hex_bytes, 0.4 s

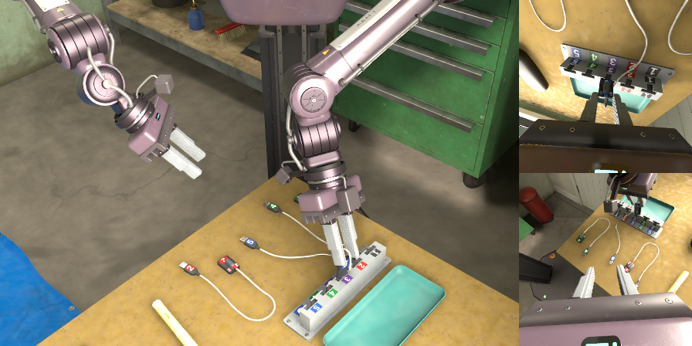R -150 663 833, 64 76 -4, -7 0 -100, 38. L 101 758 692, 21 85 -49, 68 24 69, 25. Camera 845, -4 64 77, 100 6 0

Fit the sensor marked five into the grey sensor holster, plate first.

800800800800800800A8381A7B282A60F7E7908FFF
